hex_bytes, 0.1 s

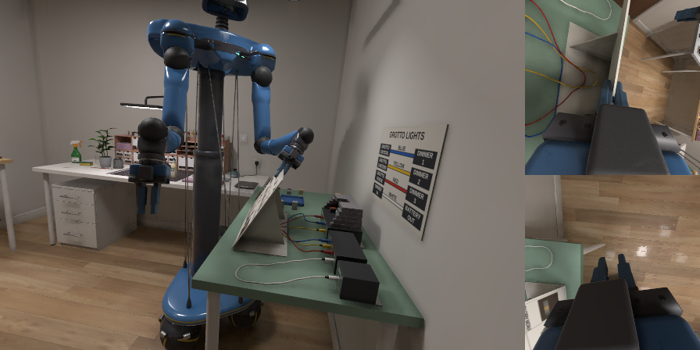R -296 244 616, 6 95 -32, -99 3 -12, 22. L 82 184 937, -48 74 -48, -86 -50 9, 7. Base. Camera 422, 2 20 98, 100 -8 0

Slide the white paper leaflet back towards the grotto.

800800800800800800C4E81F7977CD800800800FF7800800800
